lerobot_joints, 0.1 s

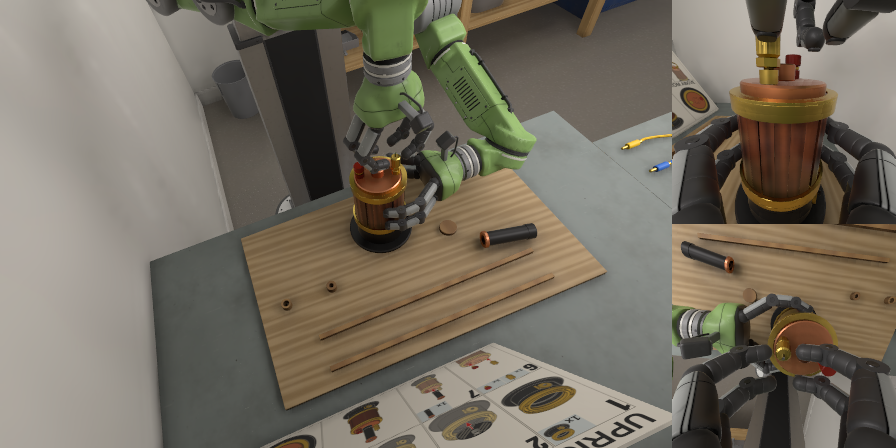R joints -29 -6 90 21 49 -134 160, 485 22 184, 0 0 -100, 13 -99 0, 23, tips 19 -19 131, 18 20 130, -18 17 130, -18 -16 130. L joints 7 3 41 21 124 -118 14, 490 -1 100, 0 -100 -4, -100 0 0, 79, tips 18 45 146, 18 -50 147, -18 -50 146, -18 45 146. Torso joints 801. Base. Camera 880 -155 620, -58 10 -81, 35 93 -13
{"right_j1.pos": -28.6, "right_j2.pos": -5.6, "right_j3.pos": 90.1, "right_j4.pos": 21.2, "right_j5.pos": 49.3, "right_j6.pos": -133.6, "right_j7.pos": 160.3, "right_grip.pos": 18, "right_thumb_x.pos": 18.5, "right_thumb_y.pos": -18.8, "right_thumb_z.pos": 131.0, "right_index_x.pos": 18.4, "right_index_y.pos": 19.7, "right_index_z.pos": 130.4, "right_middle_x.pos": -18.4, "right_middle_y.pos": 16.6, "right_middle_z.pos": 130.3, "right_ring_x.pos": -18.4, "right_ring_y.pos": -16.0, "right_ring_z.pos": 130.2, "left_j1.pos": 7.3, "left_j2.pos": 3.0, "left_j3.pos": 41.0, "left_j4.pos": 21.1, "left_j5.pos": 124.4, "left_j6.pos": -117.8, "left_j7.pos": 14.2, "left_grip.pos": 63, "left_thumb_x.pos": 18.5, "left_thumb_y.pos": 45.3, "left_thumb_z.pos": 146.1, "left_index_x.pos": 18.4, "left_index_y.pos": -49.6, "left_index_z.pos": 147.0, "left_middle_x.pos": -18.4, "left_middle_y.pos": -49.7, "left_middle_z.pos": 146.4, "left_ring_x.pos": -18.4, "left_ring_y.pos": 45.4, "left_ring_z.pos": 146.3, "t1.pos": 801.0, "forward.pos": 0.0, "left.pos": 0.0, "turn_left.pos": 0.0}

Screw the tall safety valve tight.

{"right_j1.pos": -28.4, "right_j2.pos": -5.4, "right_j3.pos": 89.6, "right_j4.pos": 21.6, "right_j5.pos": 49.7, "right_j6.pos": -134.0, "right_j7.pos": 157.2, "right_grip.pos": 16, "right_thumb_x.pos": 18.5, "right_thumb_y.pos": -18.7, "right_thumb_z.pos": 131.0, "right_index_x.pos": 18.4, "right_index_y.pos": 18.7, "right_index_z.pos": 130.3, "right_middle_x.pos": -18.4, "right_middle_y.pos": 17.7, "right_middle_z.pos": 130.3, "right_ring_x.pos": -18.4, "right_ring_y.pos": -17.1, "right_ring_z.pos": 130.3, "left_j1.pos": 7.3, "left_j2.pos": 2.9, "left_j3.pos": 41.0, "left_j4.pos": 21.1, "left_j5.pos": 124.3, "left_j6.pos": -117.8, "left_j7.pos": 14.3, "left_grip.pos": 51, "left_thumb_x.pos": 18.4, "left_thumb_y.pos": 14.4, "left_thumb_z.pos": 139.4, "left_index_x.pos": 18.4, "left_index_y.pos": -0.6, "left_index_z.pos": 136.6, "left_middle_x.pos": -18.4, "left_middle_y.pos": -0.7, "left_middle_z.pos": 135.3, "left_ring_x.pos": -18.4, "left_ring_y.pos": -1.6, "left_ring_z.pos": 132.4, "t1.pos": 801.0, "forward.pos": 0.0, "left.pos": 0.0, "turn_left.pos": 0.0}
